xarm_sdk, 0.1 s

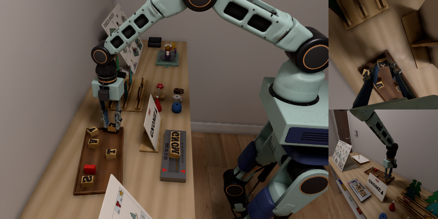R 635 -31 856, 0 0 -100, -99 16 1, 33. Base. Camera 406 771 1489, 4 -82 -57, -100 -6 3
arm.set_servo_cartesian([635.5, -30.7, 856.4, 179.7, 0.2, -99.0])
arm.set_gripper_position(203)
base.move(0.0, 0.0, 0.0)

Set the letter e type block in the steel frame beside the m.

arm.set_servo_cartesian([633.4, -24.8, 898.4, 179.7, 0.2, -98.5])
arm.set_gripper_position(0)
base.move(0.0, 0.1, 0.0)
